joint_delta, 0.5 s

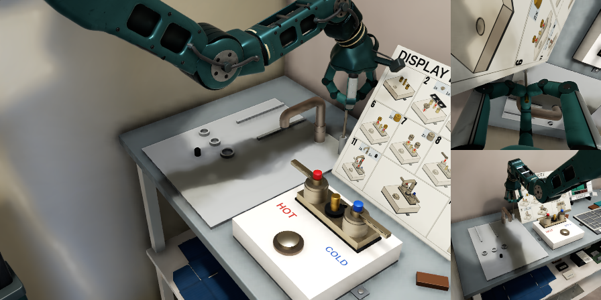R joints 7 42 61 -10 -64 -164, 658 -85 131, 0 1 -100, -93 36 0, 1, tips 0 -8 136, 9 5 136, -7 4 136. Torso joints 802. Base. Camera -131 -602 693, 52 61 -59, 74 -67 -4

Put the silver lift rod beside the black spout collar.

R499508542503451491499t500513489i483490484m517490483 B500500500
